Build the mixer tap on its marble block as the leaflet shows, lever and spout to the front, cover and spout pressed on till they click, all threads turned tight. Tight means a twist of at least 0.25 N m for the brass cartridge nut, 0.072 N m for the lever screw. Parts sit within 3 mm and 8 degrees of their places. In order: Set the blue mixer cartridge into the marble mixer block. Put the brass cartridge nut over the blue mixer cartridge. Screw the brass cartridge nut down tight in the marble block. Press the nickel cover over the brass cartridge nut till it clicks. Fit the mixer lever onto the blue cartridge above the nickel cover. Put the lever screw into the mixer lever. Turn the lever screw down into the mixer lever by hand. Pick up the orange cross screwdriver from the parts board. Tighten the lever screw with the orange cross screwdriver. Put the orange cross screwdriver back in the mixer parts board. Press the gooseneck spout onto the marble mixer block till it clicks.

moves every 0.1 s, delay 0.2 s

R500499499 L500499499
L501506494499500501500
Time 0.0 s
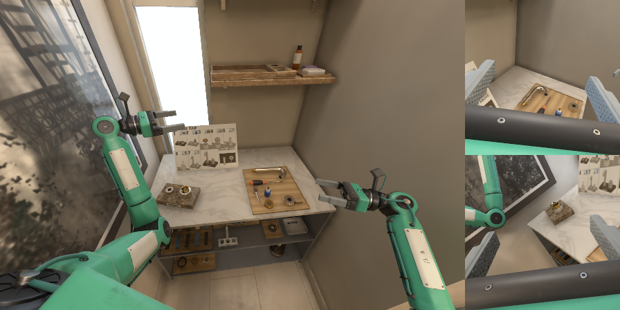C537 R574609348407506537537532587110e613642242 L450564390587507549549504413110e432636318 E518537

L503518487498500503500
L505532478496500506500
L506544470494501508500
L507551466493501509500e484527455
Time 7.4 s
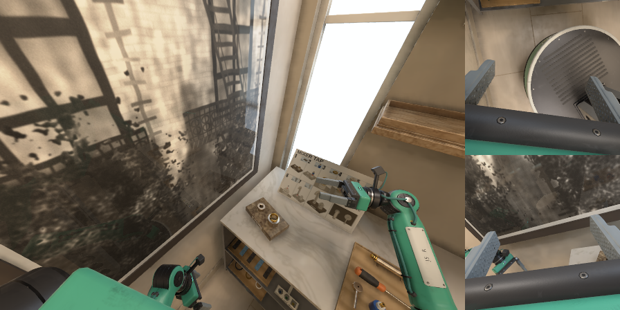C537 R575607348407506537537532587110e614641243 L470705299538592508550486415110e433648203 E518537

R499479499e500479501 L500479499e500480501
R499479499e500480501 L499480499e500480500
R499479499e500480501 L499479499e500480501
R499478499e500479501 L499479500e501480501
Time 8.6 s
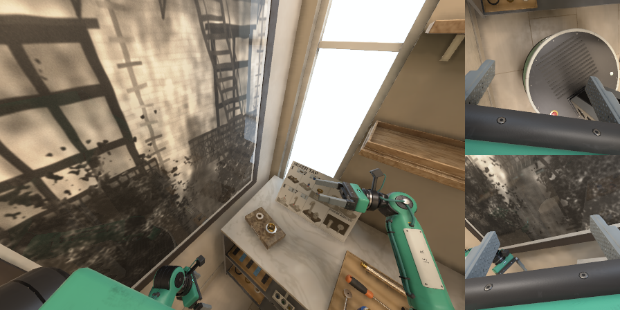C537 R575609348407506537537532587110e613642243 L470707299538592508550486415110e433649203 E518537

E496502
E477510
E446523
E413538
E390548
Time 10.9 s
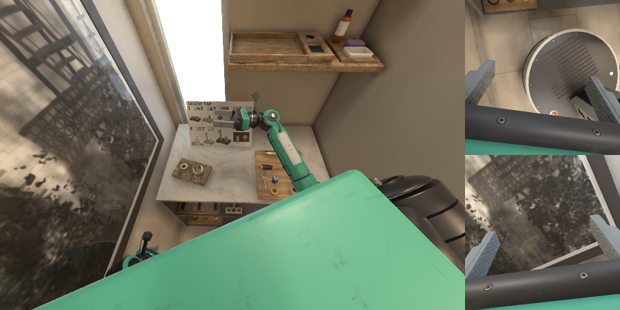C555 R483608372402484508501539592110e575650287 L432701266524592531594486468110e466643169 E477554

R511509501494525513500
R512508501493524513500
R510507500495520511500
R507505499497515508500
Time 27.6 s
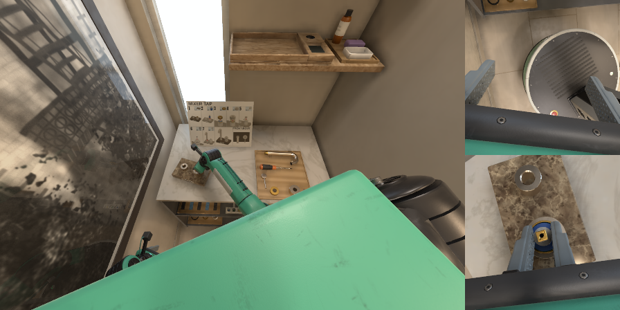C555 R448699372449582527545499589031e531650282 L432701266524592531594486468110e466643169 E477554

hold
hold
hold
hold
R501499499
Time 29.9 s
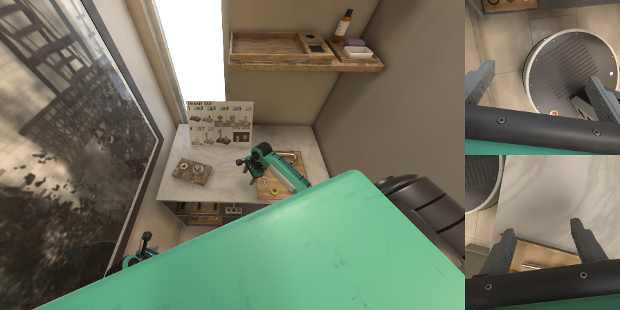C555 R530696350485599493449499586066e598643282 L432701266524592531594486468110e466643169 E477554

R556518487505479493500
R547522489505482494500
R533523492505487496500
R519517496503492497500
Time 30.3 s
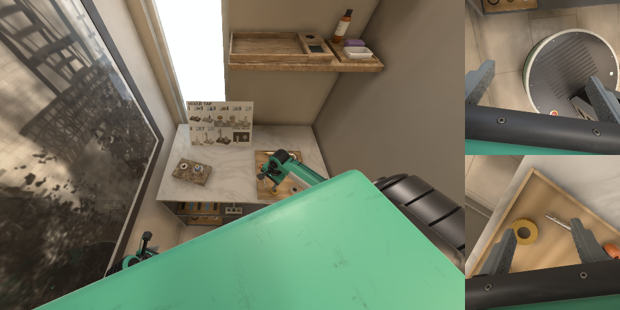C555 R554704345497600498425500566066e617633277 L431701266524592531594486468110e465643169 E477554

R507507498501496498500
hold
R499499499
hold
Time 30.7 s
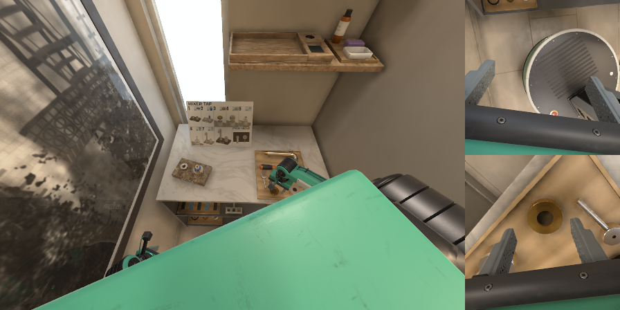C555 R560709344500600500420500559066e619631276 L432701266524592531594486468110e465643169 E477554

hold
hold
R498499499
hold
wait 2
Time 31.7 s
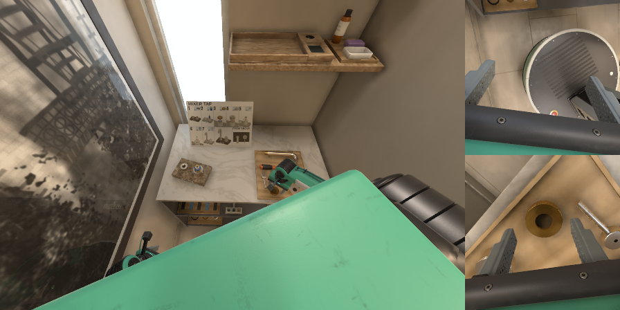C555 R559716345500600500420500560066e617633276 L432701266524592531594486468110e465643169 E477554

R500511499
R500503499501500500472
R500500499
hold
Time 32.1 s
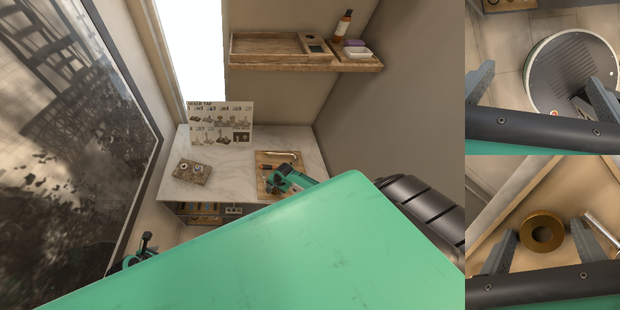C555 R559721345500600501420499560058e614635276 L432701266524592531594486468110e465643169 E477554

hold
hold
hold
R498483499500498500500
R494466501500495500500
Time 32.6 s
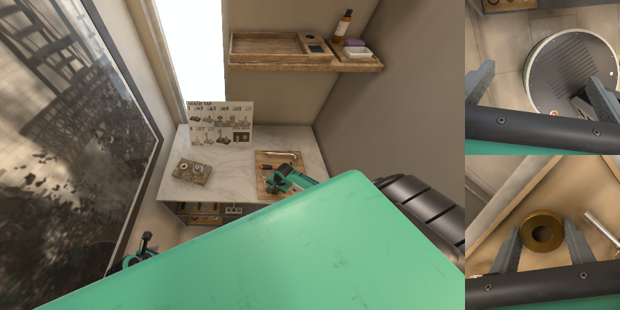C555 R559721345500600501420499560050e614635276 L432701266524592531594486468110e465643169 E477554

R481459507500485500500e507490521
R465461513499475500500
R452470517499468500500
R445480519500464500500
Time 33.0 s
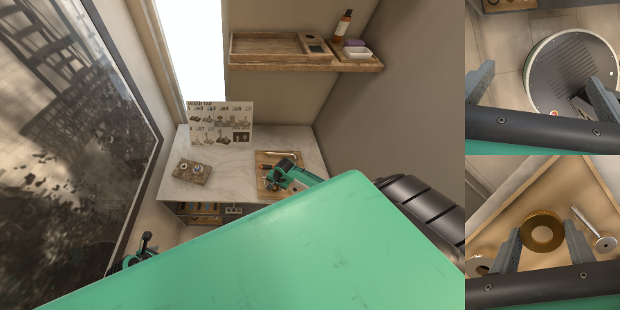C555 R551705348500600501408500540050e616632284 L431701266524592531594486468110e465643169 E477554

R443485519500459500500
R444485518500455500500
R447486515500452500500
R452488512500451500500
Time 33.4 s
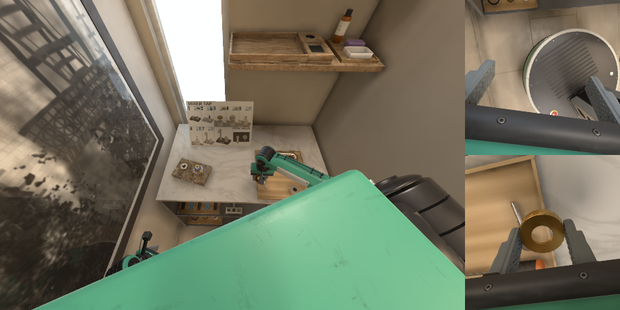C555 R530699355500600500401500487050e602634302 L432701266524592531594486468110e466643169 E477554

R456489509500450500500
R459490508500450501500
R462491507500450501500
R462492506500450500500
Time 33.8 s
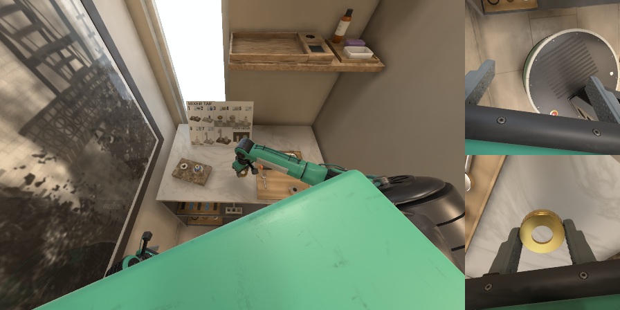C555 R507693361500600500445500417050e589631317 L432701266524592531594486468110e466643169 E477554

R464492505500450500500
R463491505500450500500
R463492506500450500500
R464492506500450500500
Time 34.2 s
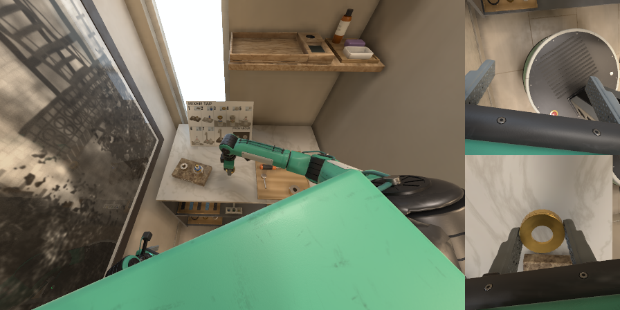C555 R490690364500600500519500402050e576626329 L432701266524592531594486468110e466642169 E477554

R464491506500450500500
R463491506500449500500
R463492505500449500500
R464492505500450500500
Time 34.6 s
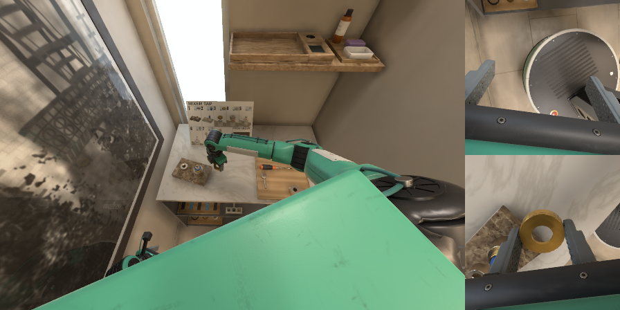C555 R476688366500600500577500436050e561619337 L432701266524592531594486468110e466642169 E477554

R463493506500450501500
R464496506500451501500
R468505505500458500500
R474513504501468500500
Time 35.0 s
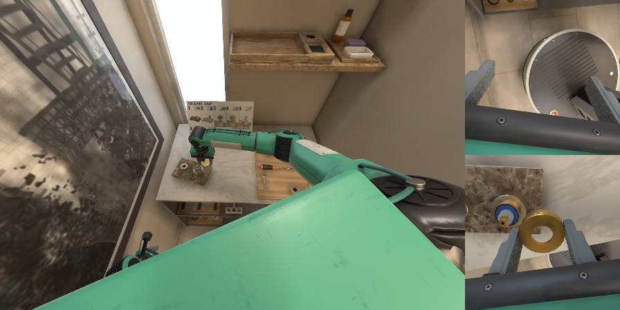C555 R457685369500600500598500518050e544612342 L432701266524592531594486468110e466642169 E477554

R484514502501480501500
R494509500500492501500
R500504499
hold
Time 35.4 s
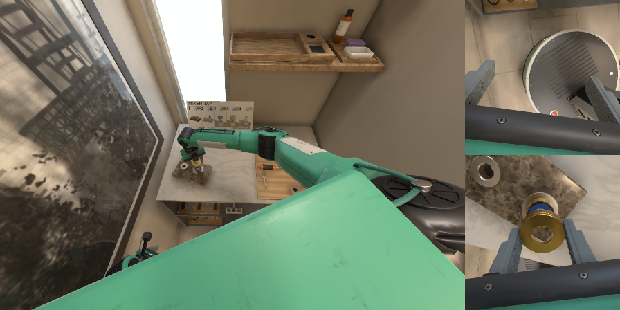C555 R450691371500600500588500548050e535612340 L432701266524592531594486468110e467642168 E477554

hold
hold
R501507499
R501515498
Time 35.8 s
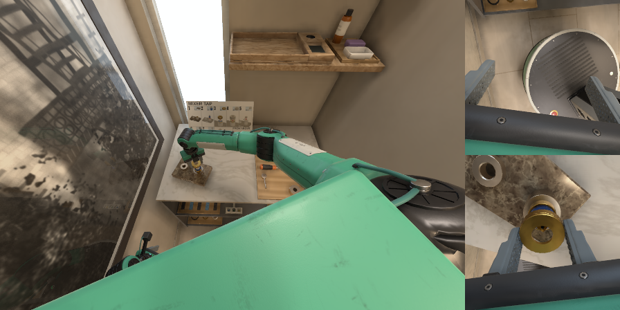C555 R449692371500600500587500549050e534612340 L432701266524592531594486468110e466642169 E477554

R500516498
R501513499
R501511499
R501510499
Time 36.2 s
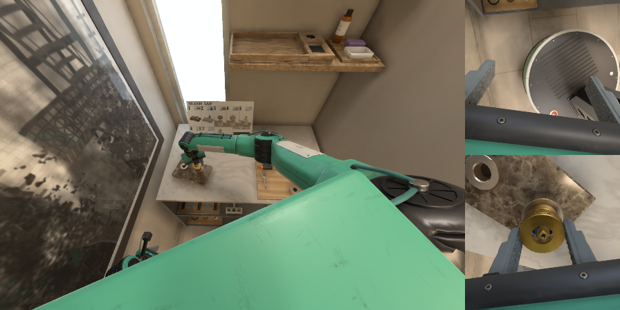C555 R449698371500600500588500548050e532614337 L432701266524592531594486468110e466642169 E477554

R501506499501500500500
hold
hold
hold
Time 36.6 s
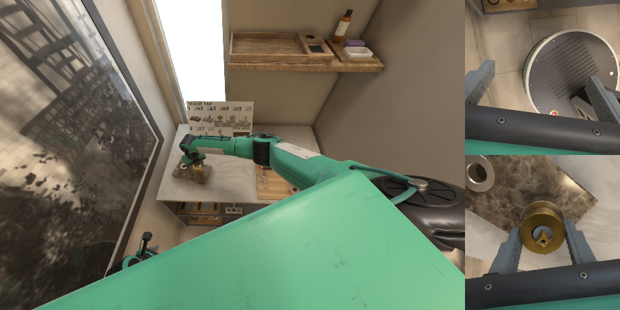C555 R449701371500600501587500549050e530615337 L432701266524592531594486468110e466642169 E477554

R500498500500523500500
R500498499500545501500e498503497
R500498499501552501500
R501498499500552501500
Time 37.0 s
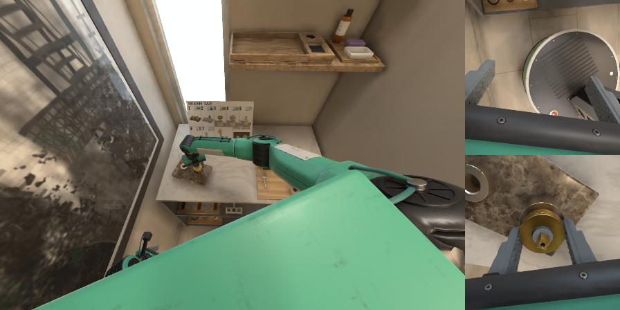C555 R449702370500600500600500507050e531616335 L432701266524592531594486468110e466643169 E477554

R501498499500553501500
R501498499500553501500
R501498499501553501500
R501498498501553501500
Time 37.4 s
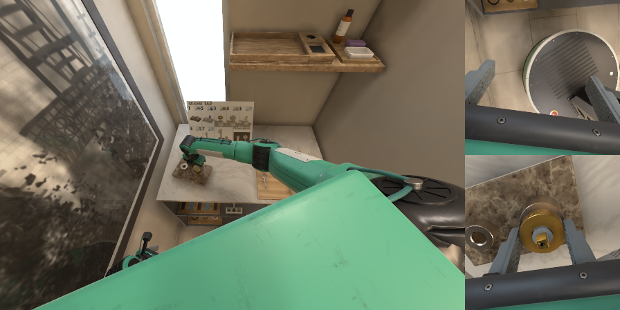C555 R449702370500600500580500440050e531620332 L432701266524592531594486468110e467642168 E477554

R501498498501552501500
R502499497501552501500e500507494
R502499497501552501500
R502499497500552500500
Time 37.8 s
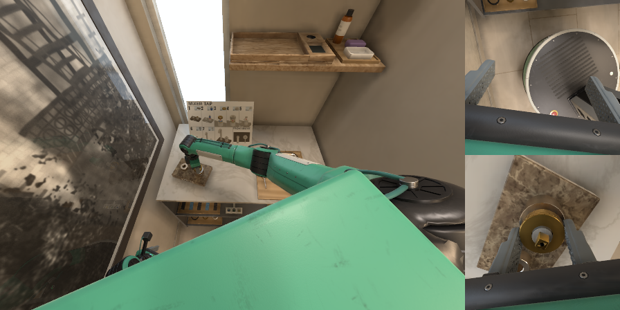C555 R449702370500600500511500401050e530623329 L432701266524592531594486468110e467642168 E477554

R501499496500552500500
R501499496500553500500
R501499496500553500500
R501499495500553500500
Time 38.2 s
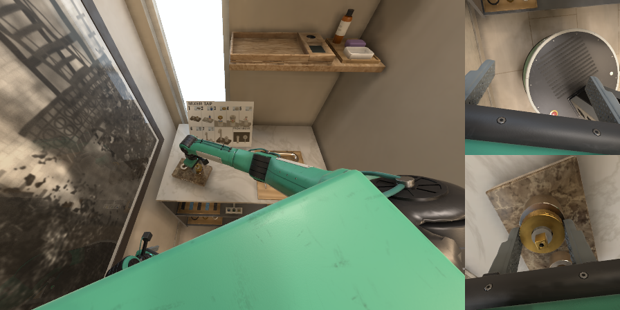C555 R449702371500600501436500423050e529627324 L432701266524592531594486468110e466642168 E477554

R500498495500552500500e494505491
R500498495499552500500e493504492
R499498495499552501500e492505490
R499498495500552501500e491506489
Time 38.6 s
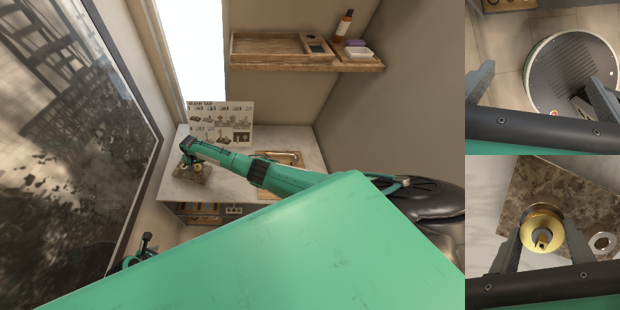C555 R449702371500600501400500494050e527630320 L432701265524592531594486468110e466642168 E477554

R499498495500552501500e491506488
R498498495499552501500e491505488
R498498495500552502500e491505488
R498498496500549502500e491504489
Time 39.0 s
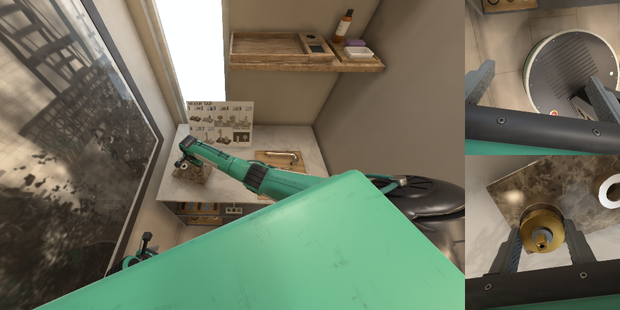C555 R450702371501600501427500568050e524632315 L432701266524592531594486468110e466642168 E477554

R498498496500530502500
hold
R497498496500501501500
hold
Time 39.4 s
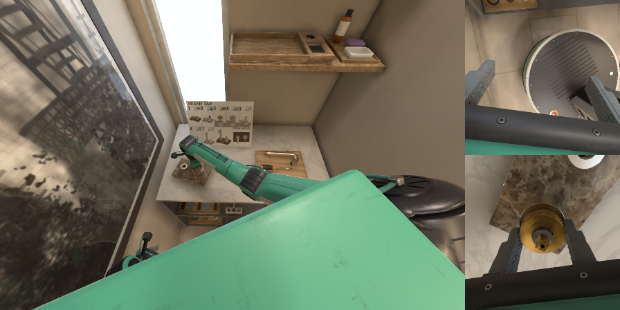C555 R450702371501600500466500594050e522633312 L432701266524592531594486468110e466642168 E477554

hold
R497498496500499501514
hold
hold
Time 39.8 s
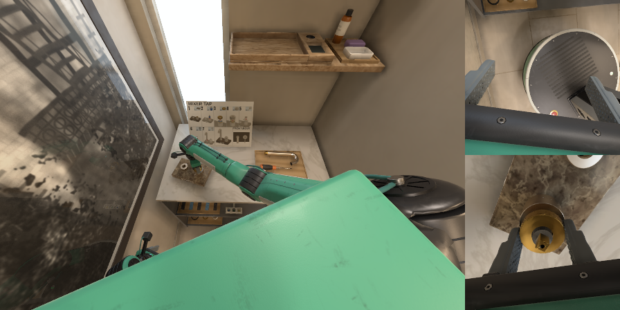C555 R449702370500600500466500594062e521633312 L432701266524592531594486468110e466642168 E477554

hold
R501500500500496500500
R501500500500478500500
R501499500500458500500
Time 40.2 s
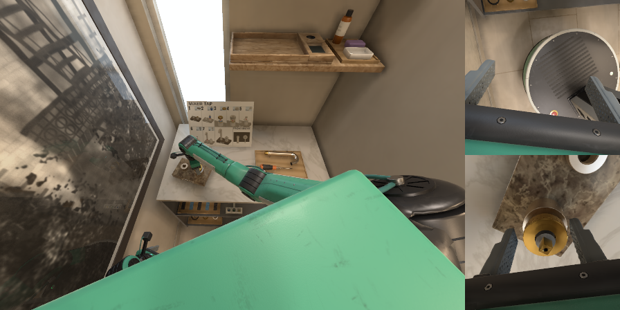C555 R449702370500600500459500591064e521633313 L432701266524592531594486468110e466642169 E477554

R501498499500449500500
R501498499500447500500
R501499499499448500500e507493514
R502499500499448500500
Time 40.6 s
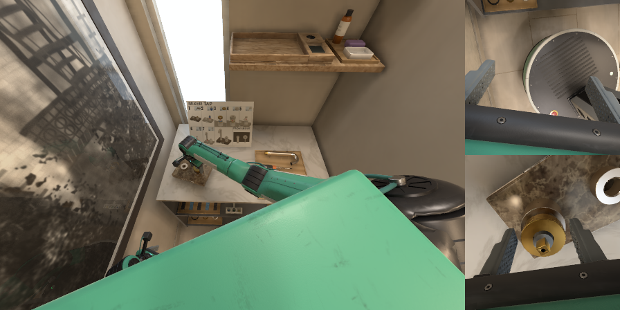C555 R449702370500600501407500537064e524632317 L432701266524592531594486468110e466642169 E477554

R501499500500447500500
R501499499500448500500
R501499498499447500500
R501498499499447499500
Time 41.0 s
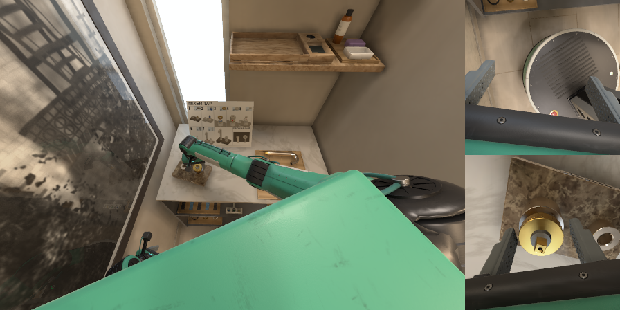C555 R449702370500600501409500458064e527629322 L432701266524592531594486468110e466642169 E477554

R501499500500448499500e503490512
R501499500500448500500
R501499500499448500500
R501499499499447500500
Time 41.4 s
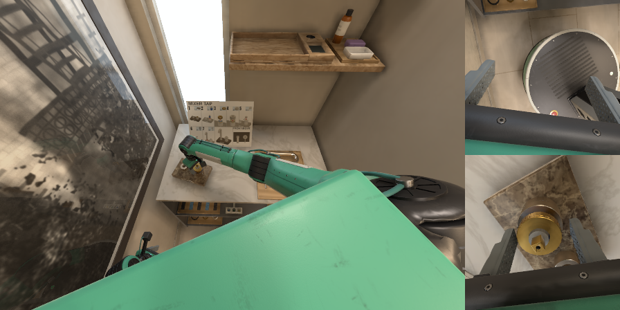C555 R449702370500600501468501405064e529625327 L432701266524592531594486468110e466642169 E477554

R501499499500448500500
R501499499500448500500
R501498500500447500500
R501499500500448500500e500489509
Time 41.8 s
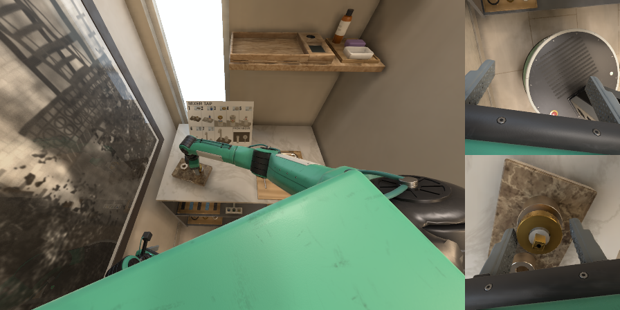C555 R449702370500600500538500408064e530622330 L432701266524592531594486468110e466642169 E477554

R501499500500447500500
R501499500500448500500
R500499499500448500500
R500498500500447499500
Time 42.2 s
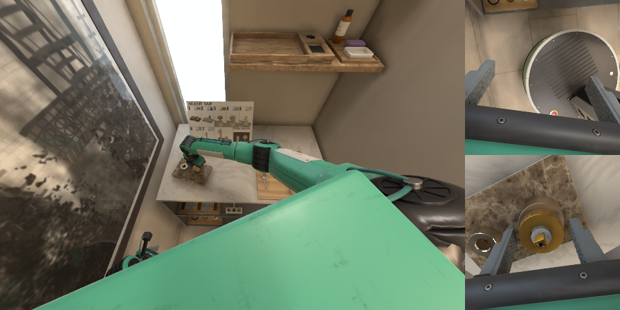C555 R449702370500600500593501464064e531619334 L432701266524592531594486468110e466642169 E477554

R501499499500447499500
R500499499499452500500
R500498500499471500500
R501499499500490500474
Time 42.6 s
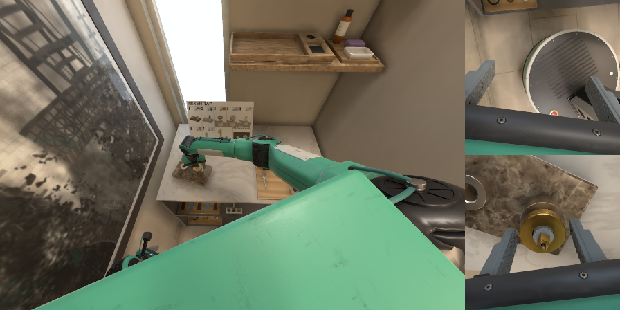C555 R449702370500600500589500545064e530616336 L432701266524592531594486468110e466642169 E477554

R501499499
hold
hold
R500499499500504501500
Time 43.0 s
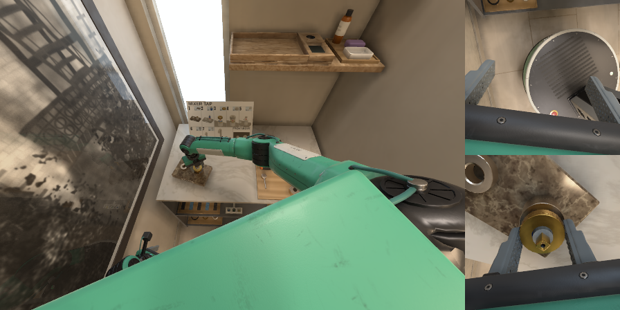C555 R449702370500600500587499549049e530615336 L432701266524592531594486468110e466642169 E477554

R500499499500523501500
R500499499500542501500e499503497
R500499499500551501500
R501499499501553501500
